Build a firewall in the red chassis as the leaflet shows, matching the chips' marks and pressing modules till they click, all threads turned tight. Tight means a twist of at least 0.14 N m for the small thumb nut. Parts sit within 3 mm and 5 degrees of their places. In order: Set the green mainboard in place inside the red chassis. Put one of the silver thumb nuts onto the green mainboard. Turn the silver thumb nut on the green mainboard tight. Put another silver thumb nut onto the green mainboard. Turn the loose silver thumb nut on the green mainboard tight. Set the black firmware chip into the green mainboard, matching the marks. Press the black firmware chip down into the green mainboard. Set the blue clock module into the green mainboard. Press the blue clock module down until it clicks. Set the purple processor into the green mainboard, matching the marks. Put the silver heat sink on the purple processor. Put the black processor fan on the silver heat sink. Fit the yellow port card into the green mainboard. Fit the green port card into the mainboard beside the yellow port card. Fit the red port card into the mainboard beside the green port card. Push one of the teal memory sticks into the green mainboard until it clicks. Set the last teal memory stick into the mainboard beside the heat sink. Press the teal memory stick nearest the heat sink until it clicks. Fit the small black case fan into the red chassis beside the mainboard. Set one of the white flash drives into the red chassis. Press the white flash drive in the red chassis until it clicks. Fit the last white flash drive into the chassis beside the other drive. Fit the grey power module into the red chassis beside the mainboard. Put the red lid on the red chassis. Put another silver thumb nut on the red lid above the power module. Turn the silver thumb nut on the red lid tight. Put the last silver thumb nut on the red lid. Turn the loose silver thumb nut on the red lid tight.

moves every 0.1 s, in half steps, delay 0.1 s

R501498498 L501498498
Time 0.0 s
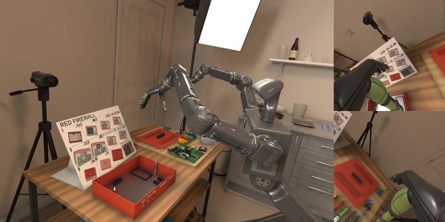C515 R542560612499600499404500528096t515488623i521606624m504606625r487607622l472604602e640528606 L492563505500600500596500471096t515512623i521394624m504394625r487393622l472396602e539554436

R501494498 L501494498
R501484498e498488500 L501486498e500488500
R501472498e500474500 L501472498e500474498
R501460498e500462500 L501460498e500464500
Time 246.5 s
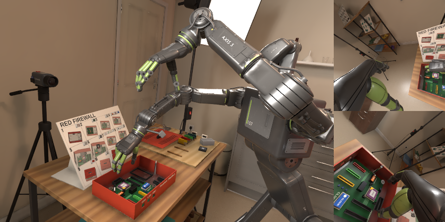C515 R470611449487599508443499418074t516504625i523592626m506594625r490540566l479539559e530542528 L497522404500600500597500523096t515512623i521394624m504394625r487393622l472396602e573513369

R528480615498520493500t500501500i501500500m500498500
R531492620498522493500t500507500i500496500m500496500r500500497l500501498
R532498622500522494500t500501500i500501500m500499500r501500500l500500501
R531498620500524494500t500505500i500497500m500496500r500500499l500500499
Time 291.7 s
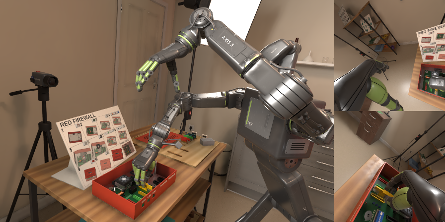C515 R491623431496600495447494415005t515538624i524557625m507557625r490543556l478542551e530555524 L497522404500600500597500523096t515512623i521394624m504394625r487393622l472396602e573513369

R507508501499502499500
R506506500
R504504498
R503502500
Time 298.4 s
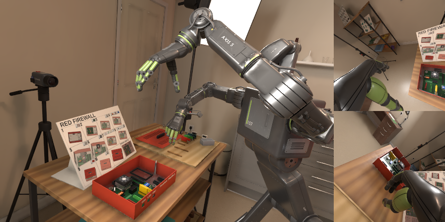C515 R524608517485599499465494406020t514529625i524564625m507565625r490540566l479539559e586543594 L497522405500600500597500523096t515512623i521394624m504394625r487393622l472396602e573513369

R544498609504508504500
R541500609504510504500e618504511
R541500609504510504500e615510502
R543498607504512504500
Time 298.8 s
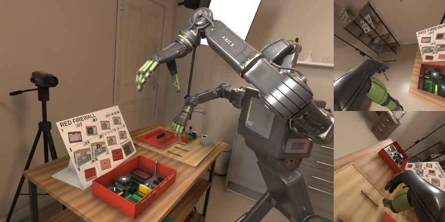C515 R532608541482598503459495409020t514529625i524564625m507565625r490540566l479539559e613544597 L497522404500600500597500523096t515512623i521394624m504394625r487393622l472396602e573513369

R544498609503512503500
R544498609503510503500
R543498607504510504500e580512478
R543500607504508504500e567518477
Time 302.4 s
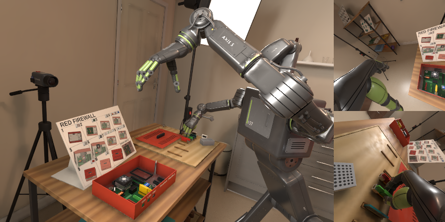C515 R552630594476596511448496414008t515536625i524559625m507559626r490540566l479539559e640557589 L498522404500600500597500523096t515512623i521394624m504394625r487393622l472396602e573513369

R501496499t503522491l501500497
R501492499t502519493m499490496r500500497l501500497
R501486499t502519492m499490495r500500497l501501497
R501480499
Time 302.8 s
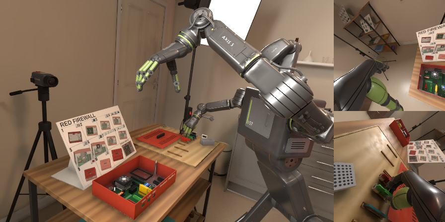C515 R552629594476596511448496414005t515539624i524558625m506558625r490540562l479539556e640556589 L497522405500600500597500523096t515512623i521394624m504394625r487393622l472396602e573513369

R501470499r500500497l500500498
R501462499t502519493m500491496r500500497l500500498
R501458499
R503462500
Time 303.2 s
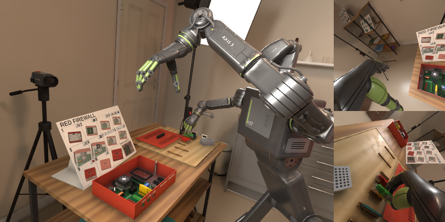C515 R552622594476596511448496414005t515538624i524558625m506558625r490540559l479540553e641553589 L498522405500600500597500523096t515512623i521394624m504394625r487393622l472396602e573513369

R501476499t502519492r500501498l500501499
hold
Rt502517493i498492497l500501499
R501498499r499501499l500501499
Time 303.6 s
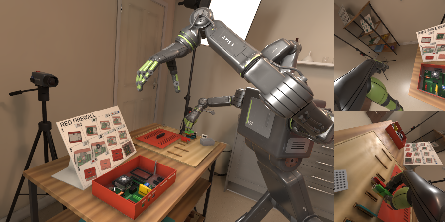C515 R552619593476596511448496414005t515539624i524558625m507558625r491541557l479541552e642552589 L498522404500600500597500523096t515512623i521394624m504394625r487393622l472396602e573513369

R501494499
R500472494t502518493r499501499
R498450485t502519493i499491497r500502499
R488438462499498501500
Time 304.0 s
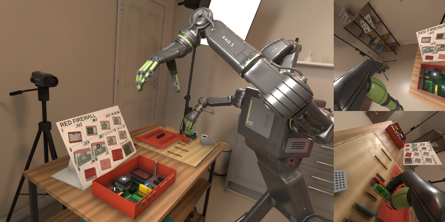C515 R552615593476596511448496414005t515538624i523559625m507558625r490542556l478541551e643550589 L497522405500600500597500523096t515512623i521394624m504394625r487393622l472396602e573513369

R477436436
R467448412500496500500t502518493
R460466396500494500500i498492497
R457482387499492501500t502517493
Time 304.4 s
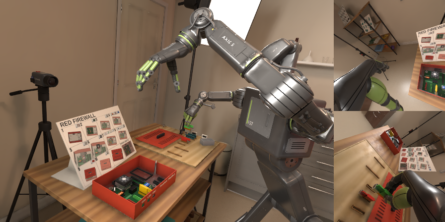C515 R546603578475596510450496413005t515538624i524558625m507558625r490543556l478542551e640545591 L498522404500600500597500523096t515512623i521394624m504394625r487393622l472396602e573513369

R457494384499490501500t502516494m499492496e441490522
R457498384499488501500e425494523
R458496386499488501500i499492497e410492521
R458496386499488501500t502517493m499491496e403494517
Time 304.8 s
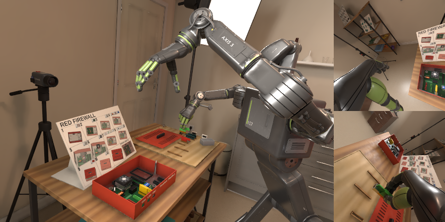C515 R536602553475596507457496410005t515538624i523559625m507558625r490543556l478542551e624542596 L497522405500600500597500523096t515512623i521394624m504394625r487393622l472396602e573513369

R460498384499488501500
R458496383499488501500
R458496386499488501500t502519493i499491497
R458498386499490501500t502520492m499490496
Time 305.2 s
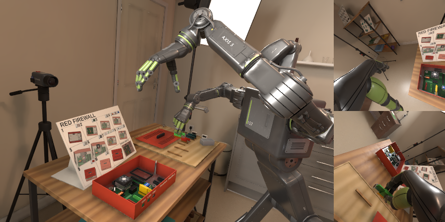C515 R527602528474596505466495406005t515538624i523559625m506558625r490543556l478542551e598542596 L497522404500600500597500523096t515512623i521394624m504394625r487393622l472396602e573513369

R458498386499494501500
R460496384499496501500
R460496384
R458496386t501518493e380502430
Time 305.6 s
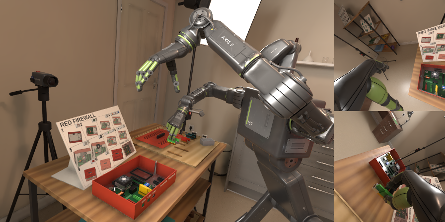C515 R517602503473596503471495405005t515539624i524559625m506558625r490543556l478542551e570544587 L497522404500600500597500523096t515512623i521394624m504394625r487393622l472396602e573513369

R458498386499502501500e388500418
R457498384499504501500
R458498386499508501500t501517494i498492497m500491496
R458496386499510501500
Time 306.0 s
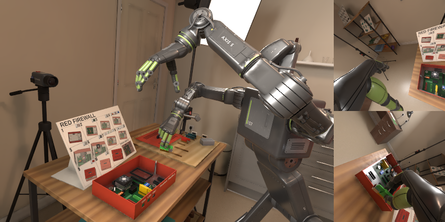C515 R507602478474596503469494405005t515538624i524558625m505558625r490543556l478542551e547545568 L497522404500600500597500523096t515512623i521394624m504394625r487393622l472396602e573513369

R458496386499510501500
R458498386500512503500t501517494m500492496e438508384
R457498387500514503500t501516494e450504383
R457500387499516501500i499493497
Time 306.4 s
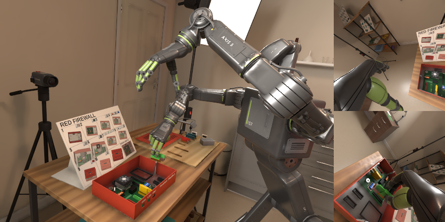C515 R498602452473596505461494408005t515538624i523558625m506558625r490543556l478542551e533546543 L497522404500600500597500523096t515512623i521394624m504394625r487393622l472396602e573513369

R457508390499518501500t501515494
R459524397500516503500i499493498
R464542410500514503500t501516494
R478562447499510501500t502518493i499492497m499491496e504536430
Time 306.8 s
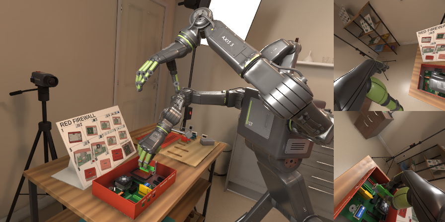C515 R489606428474596508451494413005t515538624i523558625m506558625r490543556l478542551e530552518 L497522404500600500597500523096t515512623i521394624m504394625r487393622l472396602e573513369

R492574485t502519493i499491497
R497570506t501518493
R499554507i499492497
R500528506
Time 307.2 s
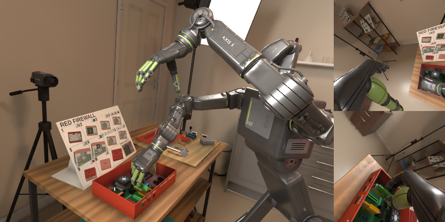C515 R487621424474596508448493415005t515538624i524558625m506558625r490543556l478542551e531559513 L498522404500600500597500523096t515512623i521394624m504394625r487393622l472396602e573513369

hold
R501498501t501517494
hold
hold
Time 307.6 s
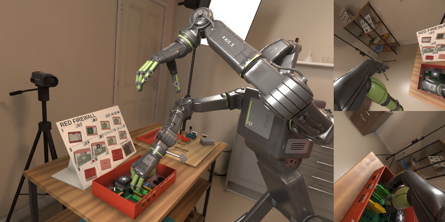C515 R487623424474596508448493415005t514538624i524558625m506558625r490543556l478542551e531560513 L498522404500600500597500523096t515512623i521394624m504394625r487393622l472396602e573513369

R500498506501502501500
R500496508
Rt501516494i498493498m500492496
hold
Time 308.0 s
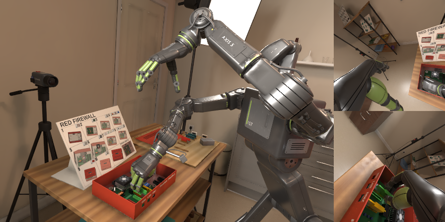C515 R486623425473596509447493415005t514538624i524558625m506558625r490543556l478542551e531560513 L497522404500600500597500523096t515512623i521394624m504394625r487393622l472396602e573513369

hold
hold
Rt501515495
R502498504i499494498m499493497
Rt501514495
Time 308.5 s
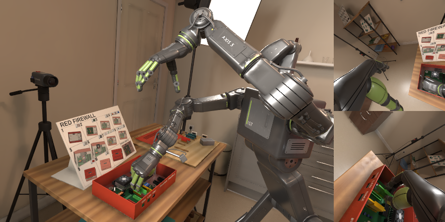C515 R486623425473596509447493415005t514538624i523558625m506558625r490543556l478542551e531560514 L497522404500600500597500523096t515512623i521394624m504394625r487393622l472396602e573513369

R503498503
Rt501513495
hold
Rm500494497
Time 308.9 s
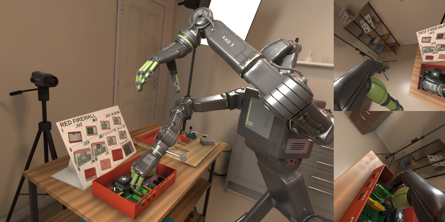C515 R487623425473596509447493415005t514538624i523558625m506558625r490543556l478542551e531560514 L497522404500600500597500523096t515512623i521394624m504394625r487393622l472396602e573513369

R504502498501500499500t501515495m500493497
R508506497t501516494i499493497m500492496
R508506497t501517494i499492497
R506506500499500499500
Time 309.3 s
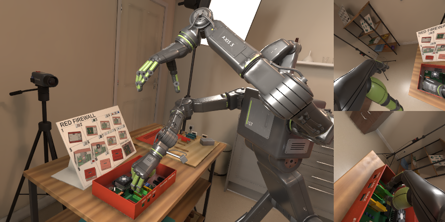C515 R487624424474596509447494415005t514538624i523558625m506558625r490543556l478542551e531561513 L497522404500600500597500523096t515512623i521394624m504394625r487393622l472396602e573513369

R503504500
R501504501500500500500t502518493
R501504501
R503506503
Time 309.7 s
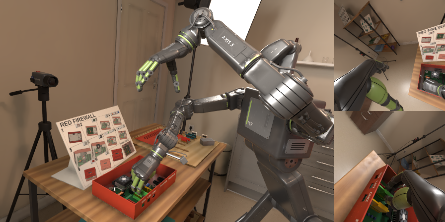C515 R487626424475596509447494415005t514538624i523558625m506558625r490543556l478542551e532562512 L497522404500600500597500523096t515512623i521394624m504394625r487393622l472396602e573513369

R503506500
R503506500
R503510503
R502516504
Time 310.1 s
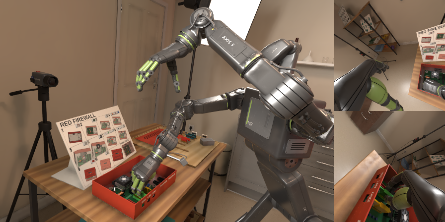C515 R488627424474596509447494415005t514538624i523558625m506558624r490543556l478542551e532563512 L498522404500600500597500523096t515512623i521394624m504394625r487393622l472396602e573513369

R500520503t502519493i499491496m500491496
R502524504
R502528504t503521492i498490496m499490496
Rt504524490m499489496
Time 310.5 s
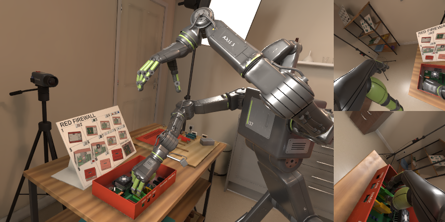C515 R488627423473596508447493415004t514538624i524558624m506558624r490543556l478542551e532563512 L498521404500600500597500523096t515512623i521394624m504394625r487393622l472396602e573513369

R502528507t504525489i498489496m499489495
Rt505526489m500488495
R502520507
R502512507t505526488i498488495m499487494e500496503
